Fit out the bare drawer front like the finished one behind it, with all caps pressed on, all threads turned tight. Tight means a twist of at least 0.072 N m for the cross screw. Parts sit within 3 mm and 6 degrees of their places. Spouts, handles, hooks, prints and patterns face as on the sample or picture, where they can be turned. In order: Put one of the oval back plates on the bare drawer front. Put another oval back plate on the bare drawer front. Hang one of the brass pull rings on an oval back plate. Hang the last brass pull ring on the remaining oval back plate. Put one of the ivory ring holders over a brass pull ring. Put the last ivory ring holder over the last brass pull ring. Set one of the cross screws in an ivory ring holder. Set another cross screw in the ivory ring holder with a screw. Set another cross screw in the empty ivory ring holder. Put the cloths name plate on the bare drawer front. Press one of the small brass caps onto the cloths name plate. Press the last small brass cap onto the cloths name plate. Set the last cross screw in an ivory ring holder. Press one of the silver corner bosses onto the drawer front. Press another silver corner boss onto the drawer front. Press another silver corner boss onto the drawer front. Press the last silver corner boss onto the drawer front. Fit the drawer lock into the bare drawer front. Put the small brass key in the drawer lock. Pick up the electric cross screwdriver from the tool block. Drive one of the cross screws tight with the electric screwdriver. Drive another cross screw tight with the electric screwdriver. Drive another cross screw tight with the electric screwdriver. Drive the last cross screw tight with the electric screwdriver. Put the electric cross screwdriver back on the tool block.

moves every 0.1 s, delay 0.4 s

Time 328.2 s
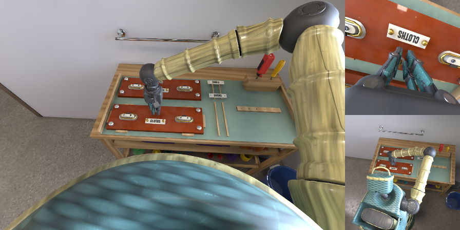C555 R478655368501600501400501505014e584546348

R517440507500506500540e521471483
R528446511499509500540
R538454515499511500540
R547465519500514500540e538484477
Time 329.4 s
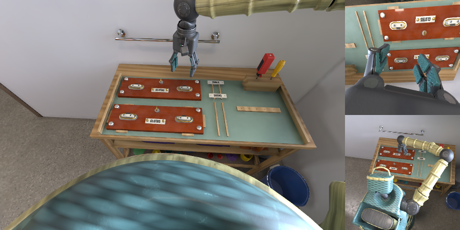C555 R515601382500600501410500543072e618519325

R559500522500518499500e523505483
R559500522500518499500e520506484
R559500522500518499500e518506485
R559500522500518499500e516506487
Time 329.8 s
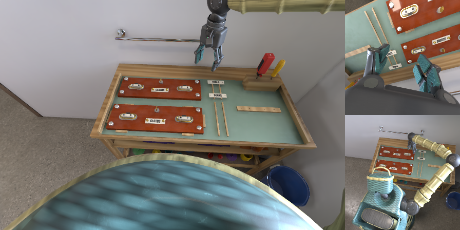C555 R541600391500600500424500566072e632521315

R559500523500518499500e514506489
R558501523501518500500e511506492
R558500523501518500500e509506493
R559499522500518499500e507506495
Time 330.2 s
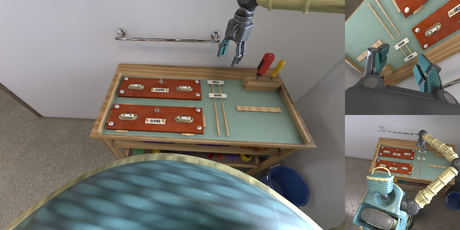C555 R570600402500600500448500586072e643524307

R559499522500517499500e505507498
R557500522501517499500e503507501
R553501521501516499500e501507503
R543503517500513499500e499507505
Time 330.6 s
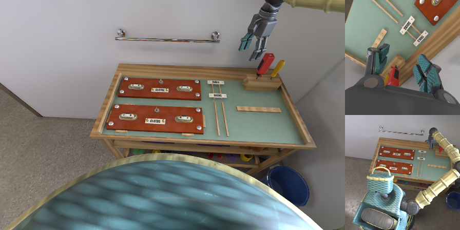C555 R596600412499600500474500596072e647527304

R530506512500510499500e498506505
R515509507e499506504
R504511503501502499500e501506501
R500509501
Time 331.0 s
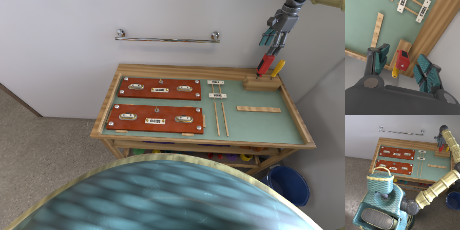C555 R618600420499600500496500600072e648530304

R499505500
hold
R499500500
hold
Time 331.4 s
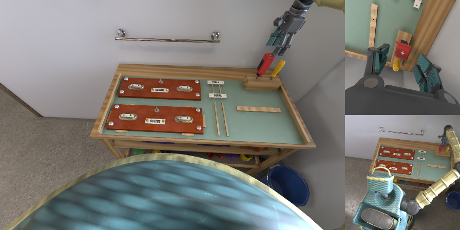C555 R627605423500600500506500600072e648534306

hold
R500506500500500500488
R500514499
R500522499
R500527499499500500500
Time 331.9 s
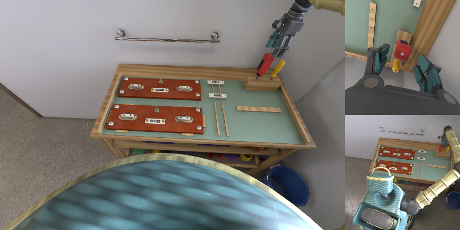C555 R627606423500600500506500600072e648534306

R499527499e501513504
R499522500e502512502
R500513500
R499507499
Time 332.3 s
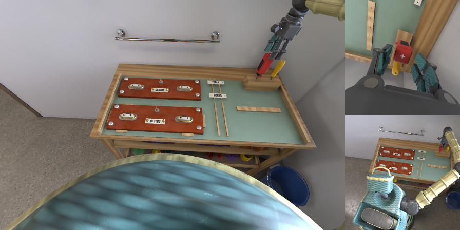C555 R628611423500600500506500600060e648535306

hold
R499500500
R499499500500500500460
R499500500500500500460
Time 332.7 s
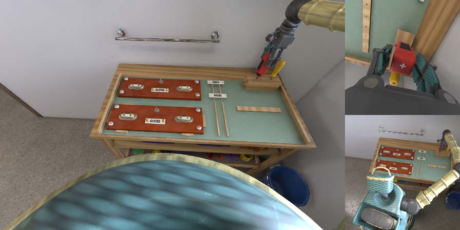C555 R628621423500600499506501600060e649540307

R499500500500500499460
R500500500500500499490
R500500500500500500490
R500500500500501500490
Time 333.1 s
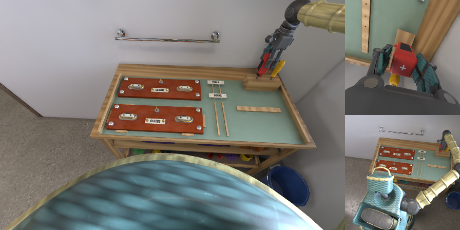C555 R628622423500600499506501600055e649540308

hold
hold
hold
hold
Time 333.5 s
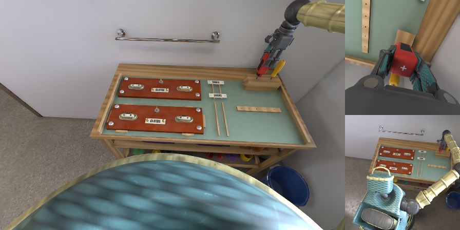C555 R628622423500600499506501600041e649540308

R500492500
R500482500
R499465500e499487496
R498452500e498483495
R496448499e497481495
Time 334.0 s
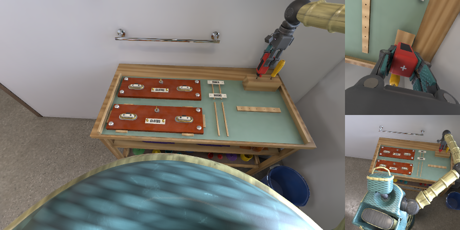C555 R628622423500600499507501600042e649540308

R492454498500501500500
R480470494500505500500
R467484490500508500500
R454494485500510500500
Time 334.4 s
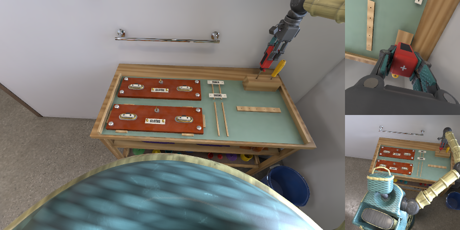C555 R628609423500600499506501600042e648535306

R445498482500512500500e495488499
R440500480500514500500e494489501
R440500481500514501500e490487503
R440500481499514501500e487486505
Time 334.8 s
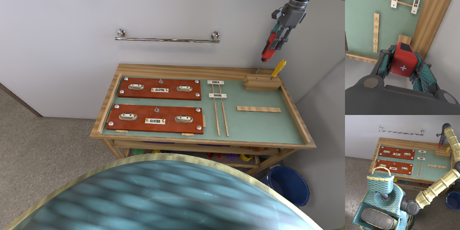C555 R619596421500600499513501599042e646527304

R439501480499514501500e485487508
R439500480500514500500e483485509
R440501480500514500500e480485510
R440501481500514501500e477485511
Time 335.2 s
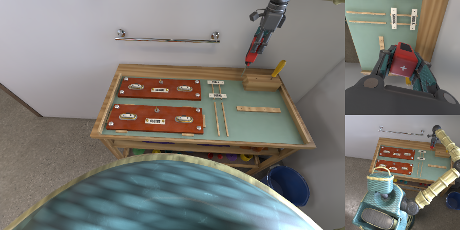C555 R595596413501600500532500595042e643521304

R440500481500514501500e475485512
R440500481499514501500e473484513
R440500481500514501500e470484514
R440500481500513500500e467484514
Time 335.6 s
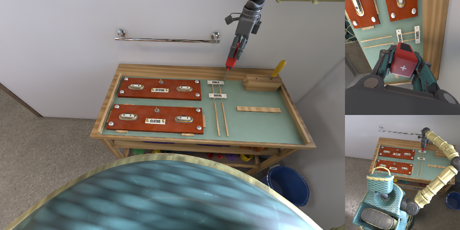C555 R569597404501600500552500586042e636515308

R439500480500513500500e464485514
R440501480500514501500e462485513
R440501480500514501500e460485513
R441500481500514500500e458486513
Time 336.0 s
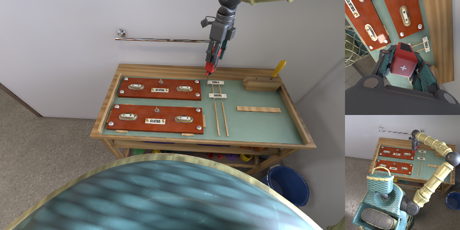C555 R543598396500600499569500573042e624508313

R441501481500514500500
R440501481500514501500
R440500480500514501500e453488508
R440500480500513501500e452491508
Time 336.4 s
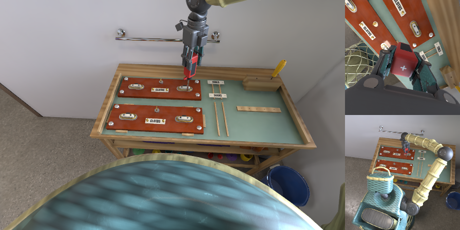C555 R517599387500600500582500557042e607500319

R441501481500513501500e450491506
R441500482500514500500e448491503
R440500481500514500500e446492501
R440500480500514501500e446494499
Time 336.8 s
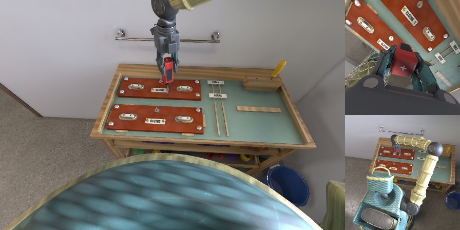C555 R491600379500600500593500538042e587494324

R442501481500514501500e447495497
R446501482500513500500e449497496
R451504484500511500500e454500496
R464512488500508501500e465504499
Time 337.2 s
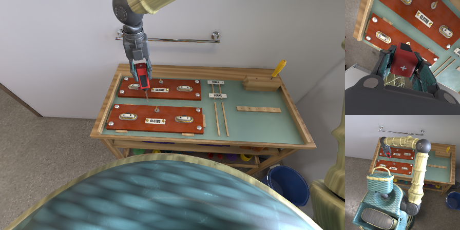C555 R465601371500600499598500518042e563491326

R478519493501505501500e476507502
R491518498
R498513500
R501507500
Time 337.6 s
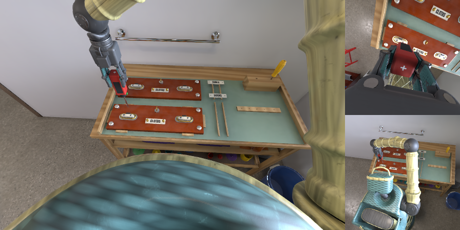C555 R442602363501600499600499498042e541490324

R501504499500500500500
R500501500
hold
hold
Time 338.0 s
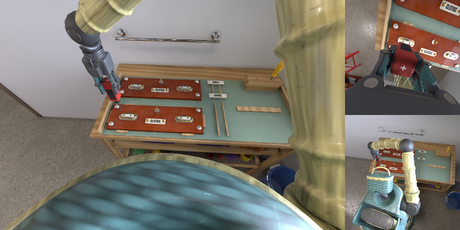C555 R436610361500600499600500494042e534492325

hold
hold
hold
hold
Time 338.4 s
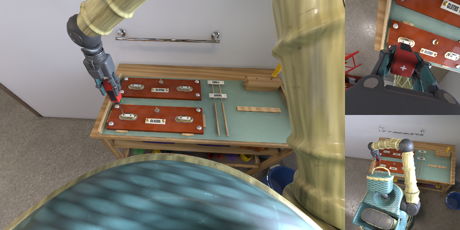C555 R436611361500600499600500494042e533493326

R502501500
R503503500
R502503500500501501500
R501503500
R501503499
R500503499
R500502500
R500502500
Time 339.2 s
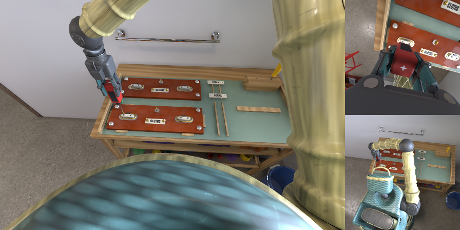C555 R436613361499600499600501493042e534493326

R500502500
R500503499
hold
R500504499
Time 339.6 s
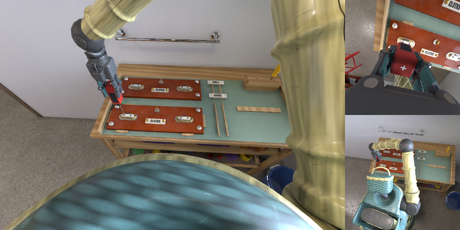C555 R437615361499600499600501493042e533494326

hold
hold
hold
R500504500
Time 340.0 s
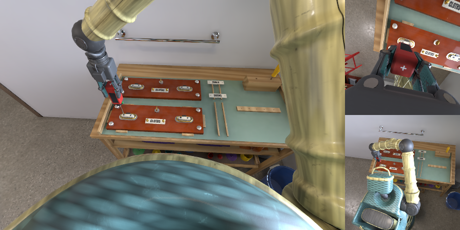C555 R436615361499600500600501493042e533494327

hold
hold
hold
hold
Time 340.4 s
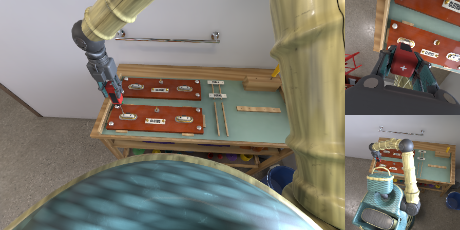C555 R436615361499600500600501493042e533494326

hold
hold
R500505499
hold
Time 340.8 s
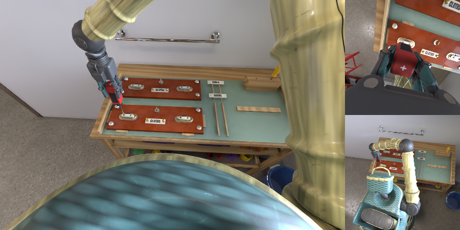C555 R436615361499600500600501493042e533494327

R500506499
hold
hold
hold
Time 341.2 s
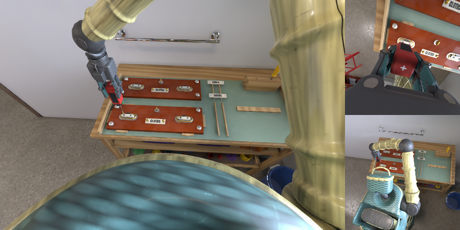C555 R436615361499600500600501493042e533494327

hold
hold
hold
hold
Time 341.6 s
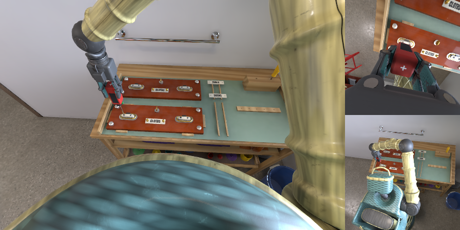C555 R436615361499600500600501493042e533494326

hold
R500505500
hold
hold
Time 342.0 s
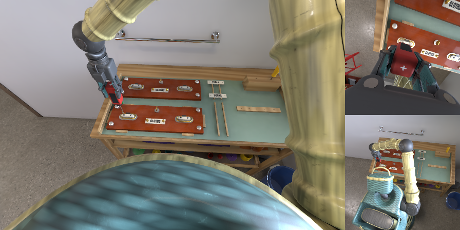C555 R436615361499600500600501493042e533494327

hold
hold
hold
hold
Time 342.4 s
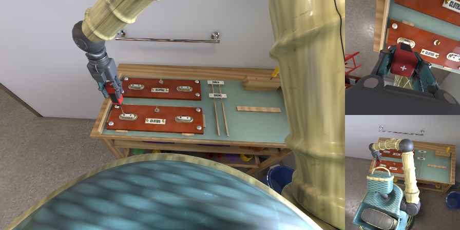C555 R436616361499600500600501493042e533494327

hold
R500504499500500499500
hold
hold
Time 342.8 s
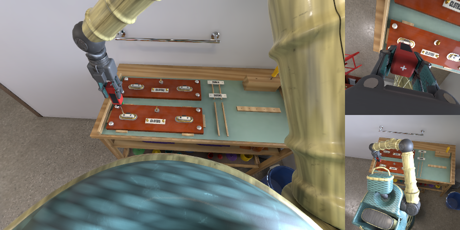C555 R436616361499600500600501493042e533494327

hold
hold
hold
hold
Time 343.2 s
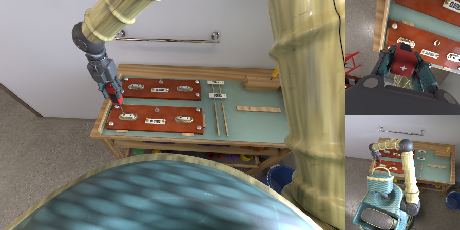C555 R436616361499600500600501494042e532494327

R501505501
hold
R501506500
hold
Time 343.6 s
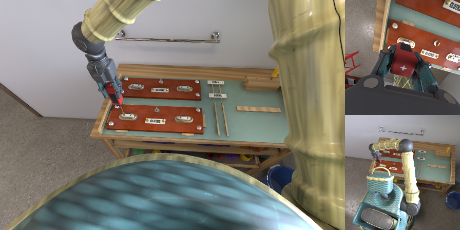C555 R436616361499600500600501495042e532494327

hold
R500503500500499499500
R501501500499497499500
R501500500
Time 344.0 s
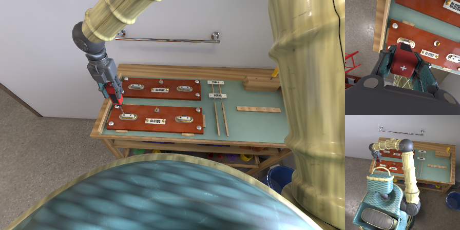C555 R436616361499600500600501495042e532494327

R501499499500499500500
R500498499e501501501
R500496500e501502502
R500496500499500499500
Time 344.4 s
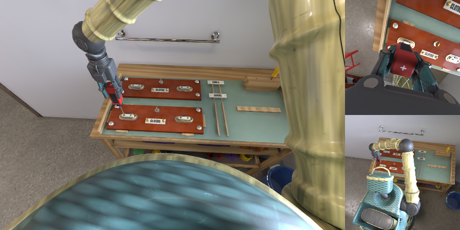C555 R437616361499600500600501497042e533494327

hold
hold
hold
R500493500
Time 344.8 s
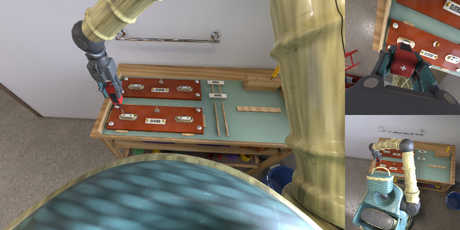C555 R437615361499600500600501498042e534495327

R501486500
R505484500
R510486499500501500500
R516491499500503500500
R520497499500503500500e517494497
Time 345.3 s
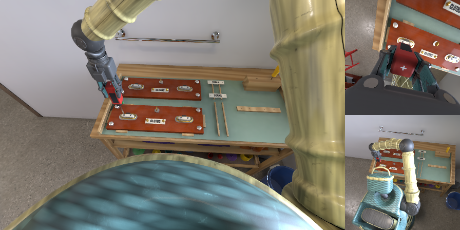C555 R437614361499600499600501498042e534494327

R516502499500502500500e513498500
R509505500e505500501
R503505500e500501501
R500503499e499501501
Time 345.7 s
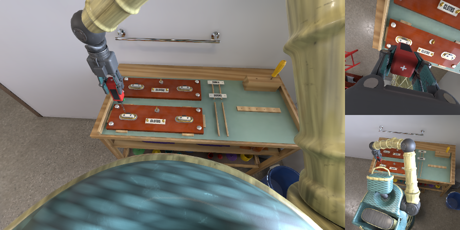C555 R441609361499600499600501496042e538490324

hold
hold
hold
hold
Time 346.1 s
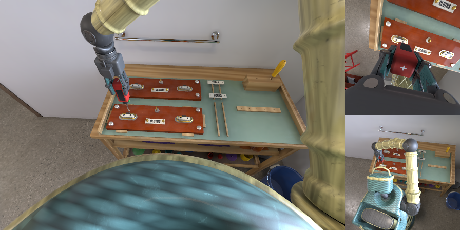C555 R445611361499600499600501494042e542490325

hold
R500499500
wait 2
R500501500501501500500
R500504499
R500504499
R500504500
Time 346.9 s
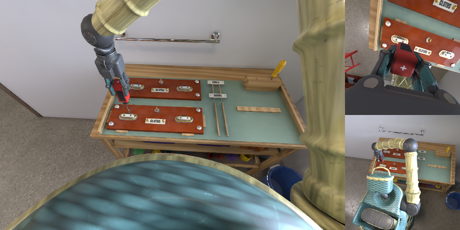C555 R445611361499600499600501494042e541490325

R501503500
R501503500
R500502500
R500502500
